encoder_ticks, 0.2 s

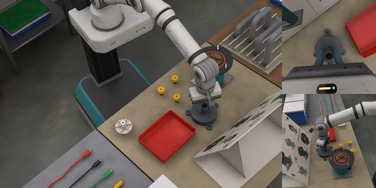R joints -3 56 56 0 69 22, 768 39 45, 0 0 -100, -33 -95 0, 31. Torso joints 462. Camera 1514 -575 1368, -56 27 -78, 53 84 -9
2012,2680,2682,2049,2832,2300,31,462

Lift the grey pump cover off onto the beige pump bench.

2012,2683,2682,2048,2829,2300,47,462
